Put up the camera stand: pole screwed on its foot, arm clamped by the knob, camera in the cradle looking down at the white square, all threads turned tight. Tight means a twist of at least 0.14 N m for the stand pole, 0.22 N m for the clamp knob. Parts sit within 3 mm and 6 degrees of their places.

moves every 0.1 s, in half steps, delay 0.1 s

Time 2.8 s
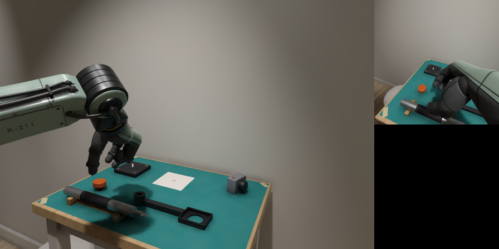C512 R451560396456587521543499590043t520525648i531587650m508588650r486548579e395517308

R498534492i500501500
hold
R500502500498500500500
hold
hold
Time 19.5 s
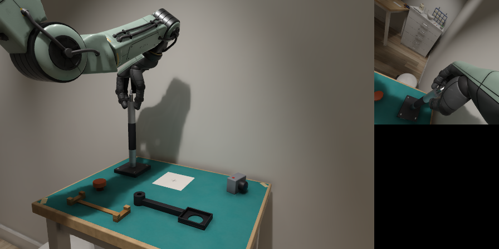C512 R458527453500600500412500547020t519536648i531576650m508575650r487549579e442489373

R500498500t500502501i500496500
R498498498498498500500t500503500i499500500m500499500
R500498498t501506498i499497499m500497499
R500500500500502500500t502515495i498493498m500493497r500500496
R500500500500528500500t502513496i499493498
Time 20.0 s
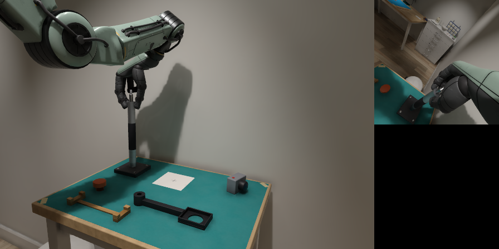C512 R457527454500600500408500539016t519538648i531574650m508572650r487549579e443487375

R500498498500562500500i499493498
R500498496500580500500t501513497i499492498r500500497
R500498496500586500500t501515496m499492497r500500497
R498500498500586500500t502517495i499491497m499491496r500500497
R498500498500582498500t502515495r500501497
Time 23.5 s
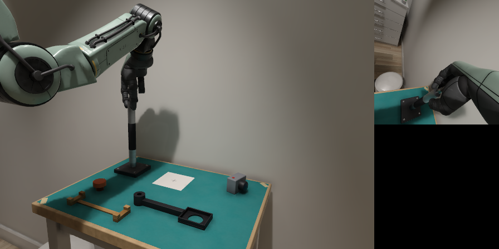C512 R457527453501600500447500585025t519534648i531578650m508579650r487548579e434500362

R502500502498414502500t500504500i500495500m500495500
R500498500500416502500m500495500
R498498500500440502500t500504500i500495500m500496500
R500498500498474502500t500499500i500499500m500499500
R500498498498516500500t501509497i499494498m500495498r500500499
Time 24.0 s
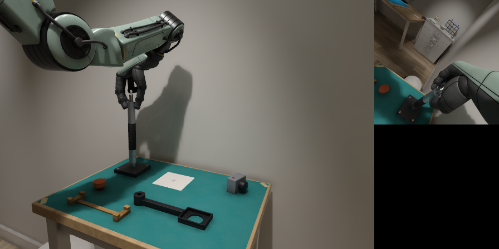C512 R457527454500600500408500539018t520537649i531575650m508574650r487548579e443487375

R500500498500556500500t502519494i498490497m499491496r500500496
R500500496500580500500t502522493i498489496m499490495
R500498496500586500500i498488496m499490495r500500496
R498498498500586500500m500490496r500500497
R498498500500582498500t503518494r500500497
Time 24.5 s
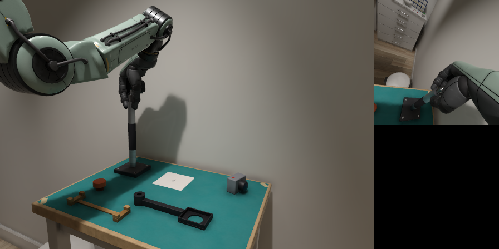C512 R457527453499600500454500589014t519540648i531574650m508572649r487548574e434501361

R498498500500580498500t503517495i498489497m500492497r500501497
R498498498502578500500t503516495i498490497r500501497
R498500498502574500500t503515495i498491497m500493497r500501497
R498500500500574498500t503514496r500501497
R498498500498574498500t503513496i498492497m500494497
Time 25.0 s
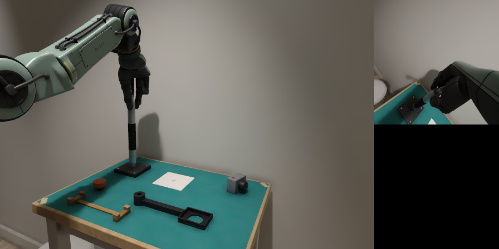C512 R457527453499600500526500596014t519540648i532574650m508572649r487550569e422508353

R498498500498572498500t502512497m499494498r500501498
R498500502500572498500r499502499
R498500502500576498500
R498498500498578500500
R498500502498578500500
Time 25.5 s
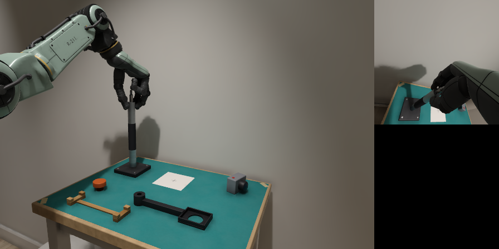C512 R457527453499600501583500555014t519539648i531574650m507572650r486552568e415507357

R500500502498580498500t502511497i498493498m500495498
R500500502498584498500t501505499i499497499m500498499
R498500502498586500500t501500500i500501500m500501500
R500498502498546500500t500499500
R502500500498476500500i500501500m500501500
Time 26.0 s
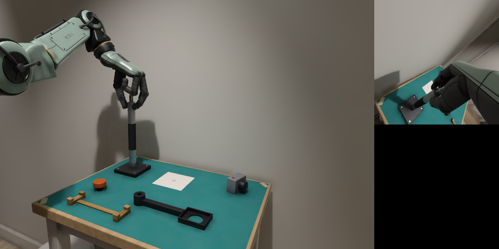C512 R457527453500600500600500490017t519538648i531575650m507573650r486552568e413499372

R500500498500428500500i500501500m500501500
R500500496500416500500t500499500i500502500m500502500
R500500498500416500500t500497500i500503500m500504500
R502500500500418500500m500503500
R502500500502422500500t500498500m500503500r500499502
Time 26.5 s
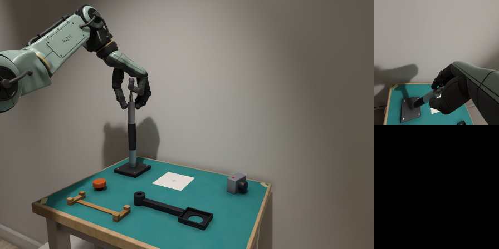C512 R457527453500600499580500559024t519535649i531578650m507577650r486552568e415507357

R502500500502424500500r500498506
R502500498500424500500
R502500500500426502500m501501500r500499507
R500500502502426502500t501499500r501499506
R502500502502426502500r501499505
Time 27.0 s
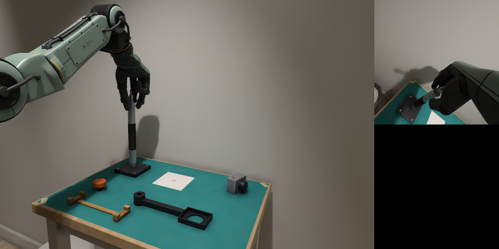C512 R457527453501600500522500598025t519534648i531578650m508579650r486550576e422508353

R502500500500426502500
R502500500500422502500
R502500500500420502500r500499501
R502498502500418502500
R500498502500414502500i500499500m500499500
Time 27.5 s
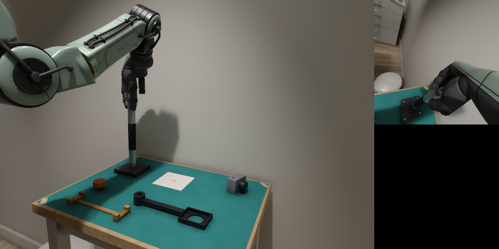C512 R458527453501600500450500586026t520533648i531578650m508579650r487548580e434500362

R500498502500414502500t500504500i500496500m500496500
R500498502500416500500i500495500m500495500
R500498502500432500500t500504500i500495500m500495500
R500498500500466502500t500504500i499500500m500496500
Rt500503499i499497499m500498499
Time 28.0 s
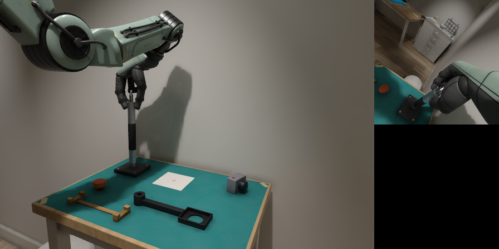C512 R457527454500600501408500539018t520537649i531575650m508574650r487548580e443487375

Rt501513496i498492497m499495497r500501497
Rt501515495i499490497m499493496r500500496
R500498500500516500500
R500498500500550500500r500500497
R500498498500574500500t502514496i498491497m500494498r500500497
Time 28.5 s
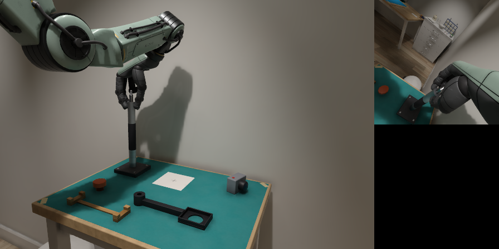C512 R458527454500600500416500555014t519539648i531574650m508572649r487548576e441491371

R500498496500584500500t502515495i498490497r500500497
R498498498500586500500t502518494i498488496m500492497r500500497
R498498498500584500500t503520493r500501497
R498500498500580498500t503519494r500501497
R498498500500576498500t503518494r500501497
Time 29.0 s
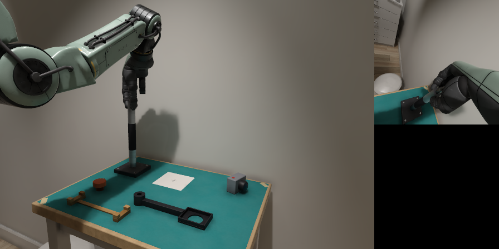C512 R457527453499600500481500598014t519540648i532574650m508572649r487549571e429505357

R498498500500574498500
R498498500500574498500t503517495i498489497m500493498r500501498
R498498500500574498500
R498500500500572500500t503516495i498490497r499502499
R498500500500572500500t503514496i497491497m500495498
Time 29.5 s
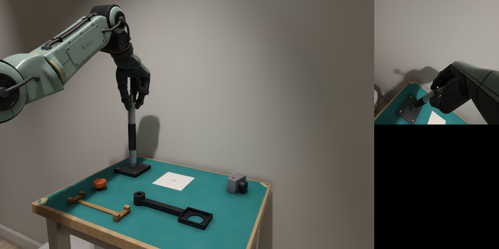C512 R457527453499600501550500587014t519539648i532573650m508572649r487551568e419509352

R498500500498574498500t503512496i498492497
R498500502498576498500m500496498
R498500502498578500500t502511497i498492498
R498500502498582500500t502513496
R498500502498584500500t501507498i499496499m500498499
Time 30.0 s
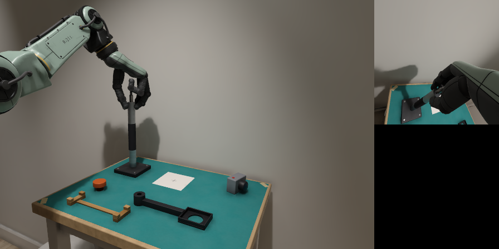C512 R457527453500600501595500530015t519538648i531573650m508572649r486552568e414505362

R498500502498584500500t501500500i501500500m500500501
R500498502496558500500t500499500m500501500
R500500502496492500500i500501500
R500500500498436500500t501500500i500501500m500501500
R500500496500416500500t501499500i500502500m500501500
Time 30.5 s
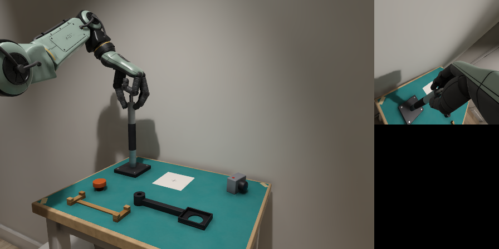C512 R457527453500600500599500513019t519536648i532574650m508574649r486552568e413502367

R500500496500416500500t500497500i500503500m500503500
R502500498500418500500m500503499
R502502500500422500500t500499500m500502500
R500502500500424502500i500502500m500502500r500498504
R500502500500424502500r501497507
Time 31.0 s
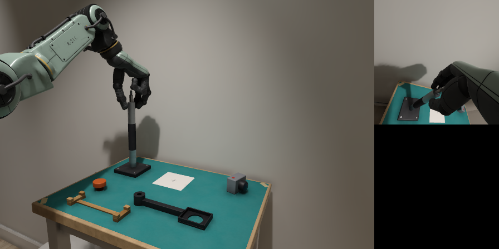C512 R457527453500600499562500578024t519534648i532578650m508577649r486551568e417508354

R502500500502426502500i499501499r501497508
R502500500502428502500i499500500r500499507
R502500500500426502500t500499500m500501500r500500505
R502500500500424500500
R502502500500424502500r500500502
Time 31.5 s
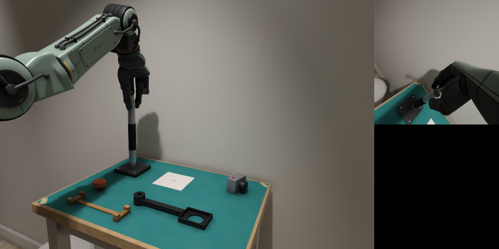C512 R457527453501600500496500600026t519534648i531579650m508579649r487549579e426506355

R502500502500422502500
R502500502500418502500
R502500502498416502500
R500500502498414502500t500503501i500495500m500497501
R500498500498414502500t500504501i500494500m500496501
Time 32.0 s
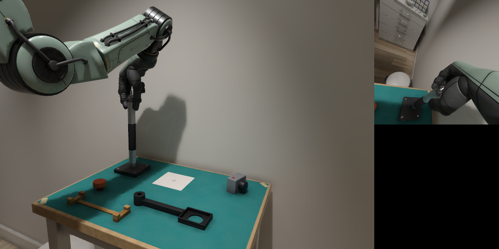C512 R458527453501600500426500568025t519534648i531578650m508578650r486549580e439495368

R500498500500428502500t500505500m500495500
R500496500500460500500t500502499i500498499m500499499
R500498498498498500500t501506498i499495498m500498498r500500498
R500500498498542500500t501510497i499493498m500497498r500500496
R500500498500572500500t501513496i499492498m499495498
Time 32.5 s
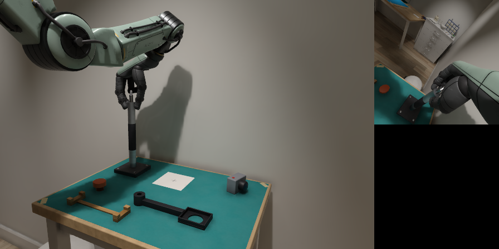C512 R458527454500600500414500552016t519539648i531574650m508574649r486549578e441490372

R500498498500584500500t502518494i498489496m499493497r500500496
R500500498500586500500t503520493i498488496m499491497r500500497
R498500498502584500500t504521492i497487495m500491496r500500497
R498498498502580500500t504521493r500501497
R498498500500578500500i497487496m500491497r500501497
